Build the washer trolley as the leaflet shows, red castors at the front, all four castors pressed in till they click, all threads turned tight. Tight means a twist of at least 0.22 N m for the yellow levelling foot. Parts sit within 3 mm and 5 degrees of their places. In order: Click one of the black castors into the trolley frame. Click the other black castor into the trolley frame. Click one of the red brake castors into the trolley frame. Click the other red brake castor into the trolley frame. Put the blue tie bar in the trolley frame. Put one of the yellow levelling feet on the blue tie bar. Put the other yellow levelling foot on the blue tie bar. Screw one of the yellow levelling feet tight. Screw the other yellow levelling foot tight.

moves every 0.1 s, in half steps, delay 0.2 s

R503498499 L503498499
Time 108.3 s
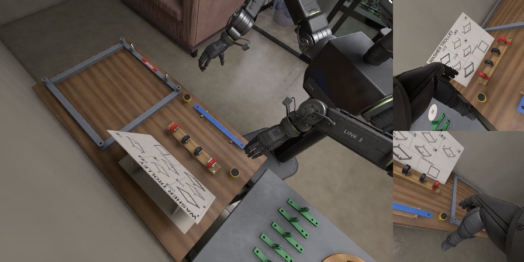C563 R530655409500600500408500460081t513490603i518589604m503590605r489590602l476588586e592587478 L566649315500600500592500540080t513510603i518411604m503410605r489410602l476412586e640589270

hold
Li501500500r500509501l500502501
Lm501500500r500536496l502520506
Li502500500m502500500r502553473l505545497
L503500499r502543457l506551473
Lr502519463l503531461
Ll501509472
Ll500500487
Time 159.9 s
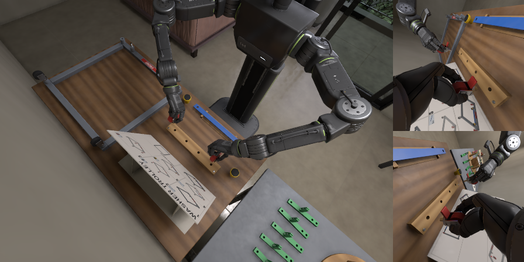C563 R489680360471591469572500431022t513522604i520556605m505556605r492533549l482533544e474628463 L535680318471591469573500431022t513479605i520445606m505444605r492467550l482467545e632614331

R431498627500502500500e493506623 L531494609502496501500r500499499l500499499e534494506
R429500630r500501499l500501499e502506624 L524496583e524502504
R429502630501502498500e510506619 L516498549e513504502
R429502630501502498500e518504615 Le503506499
R430502629 Lr500499499l500499499
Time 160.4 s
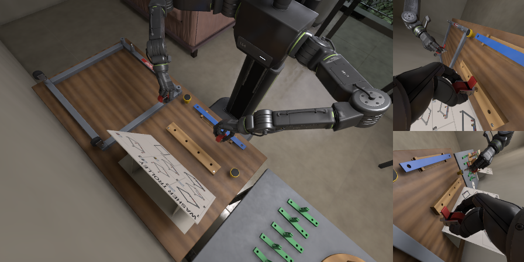C563 R475677385470590469571500430022t513522604i520556605m505556605r492535548l482534543e473628489 L541677337472591468575500434022t513479604i520445606m505444605r492466548l482466543e639611333

R429502630
R429500630502502501500
R434500622r500501499
R443500608 Lr499499499
R459502581501502498500
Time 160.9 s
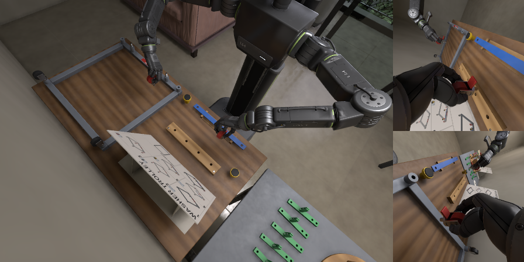C563 R460677411470590469571499429022t513522604i520556605m505556605r492535548l482535543e479628510 L541677339472591469575500434022t513479604i520445606m505444605r492465547l482465543e639612333

R475502548
hold
hold
hold
L502498501
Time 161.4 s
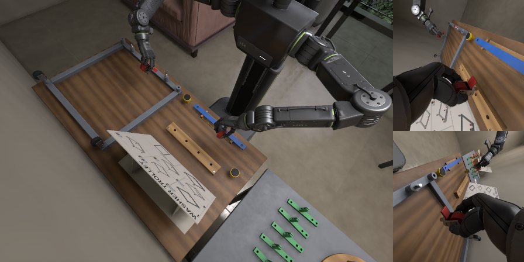C563 R453678424470591470570499429022t513522604i520556605m505556605r492536547l482535543e482628516 L541677339472591469575500433022t513479604i520445606m505444605r491464547l481465542e639612333

hold
hold
R503496499
L503500499
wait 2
R504498501
hold
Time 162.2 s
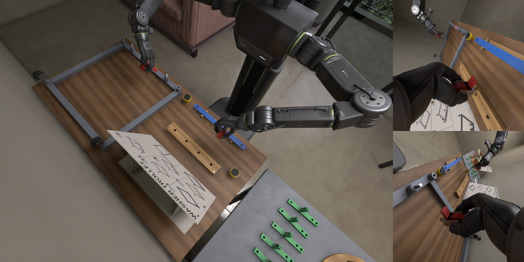C563 R453678424470591470570499429022t513522604i520556605m505556605r492536547l482535543e482628516 L541677338472591469575500433022t513479604i520445606m505444605r491464547l481465542e639612333

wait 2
B499495500
B497487500
B494476501
L499496509498500499500 B491466501
B489457500
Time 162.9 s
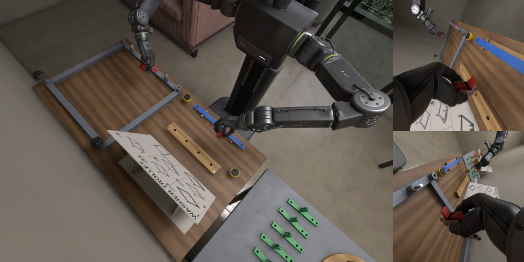C563 R451677427470591471570500429022t513522604i520556605m505556605r492536547l482535543e479628521 L539678341472591469575501434022t513479604i520445606m505444605r491464547l481465542e637612337

Lt501482494 B487450500
L499498504 B485444501
B484439501
B483435501
B483433501
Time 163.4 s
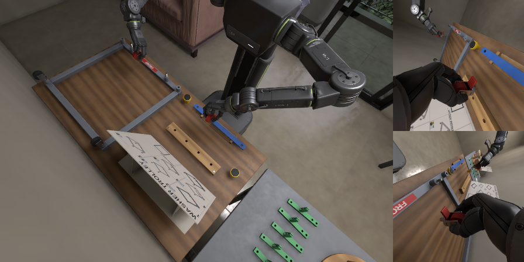C563 R436677450470591470570499429022t513522604i520556605m505556605r492536547l482535543e465628543 L525677365472591469575500434022t512479604i520445606m505444605r491464547l481465542e622612360

B483432501
B483434500
B483437501
B485441501
B487447501
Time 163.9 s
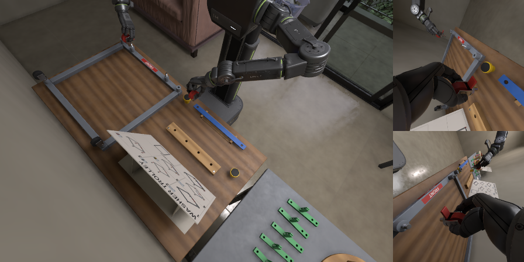C563 R419678477471591470570499429022t513522604i520556605m505556605r492536547l482535543e446628573 L507677392472591468575500434022t512479604i520445606m505444605r491464547l481465542e604612390

B488454500
B490463500
B493472500
Rt500516495 B495482501
B498491501
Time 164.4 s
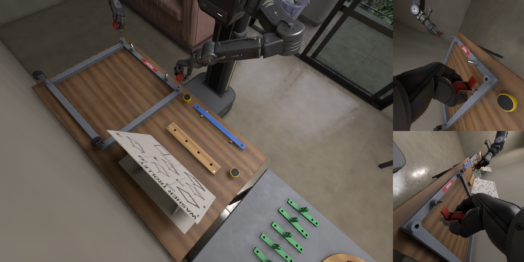C563 R405678498471591470570499429022t513522604i520556605m505556605r492536547l482535543e433628591 L494677414473591468575500434022t512479604i520445606m505444605r491464547l481465542e592612409

hold
L504498498
hold
hold
hold
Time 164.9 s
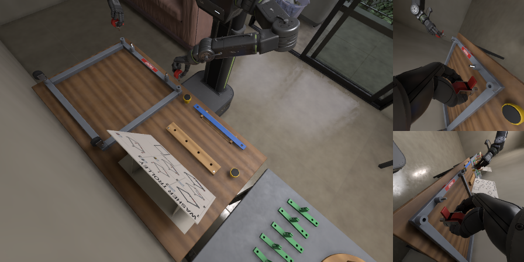C563 R404678500471591470571499429022t512521604i520556605m505556605r492536547l482535543e432628593 L493677415472591469575500434022t512479604i520445606m505444605r491464547l481465542e591612411

hold
hold
hold
R502518504 L502518504
R503538507 L501538506502500501500
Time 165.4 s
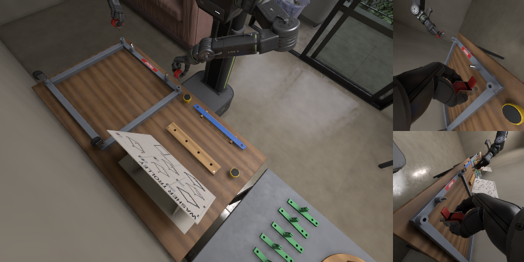C563 R404678500471591470571499429022t512521604i520556605m505556605r492536547l482535543e432628593 L493677416472591468575500434022t512479604i520445606m505444605r491464547l481465542e591612411

R502556508501502498500 L499558509e488538492
R502558508499502497500 L497562508503500499500
R503550507 L498552506
R503536507 L501538506
R502518504 L502520504
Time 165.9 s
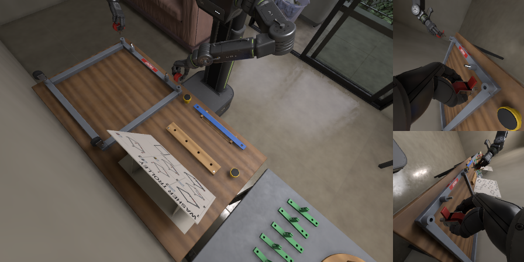C563 R404687501472591470570498429022t512521604i520556605m505556605r492536547l482535543e432630593 L492686417473591470575501434022t512479604i520445606m505444605r491464547l481465542e588617410

hold
hold
hold
R502500501 L502500501502500501500
R502502501 L503502502
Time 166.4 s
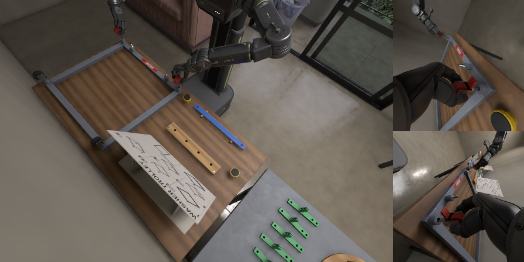C563 R404690502472591470570498429022t512521604i520556605m505556605r492536547l482535543e432631593 L492690417473591470575501434022t512479604i520445606m505444605r491464547l481465542e587619409

R502504501501500498500 L503504502
R504506501 L503506502502500501500
R504510501t502517495i499491497 L502508501
R502512501 L502510501
R502510501 L502510501
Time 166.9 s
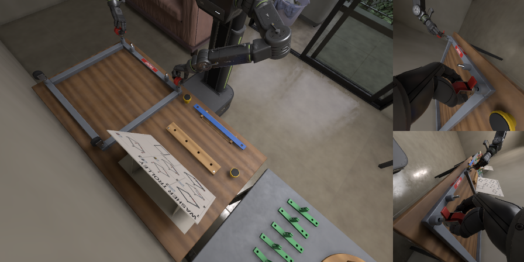C563 R404692502472591470570498429022t512521604i520556605m505556605r492536547l482535543e432631592 L492691417472592471575502434022t512479604i520445606m505444605r491464547l481465542e588620409

R502508501 L502510504
Lt503482495i499511496
hold
hold
L502498501
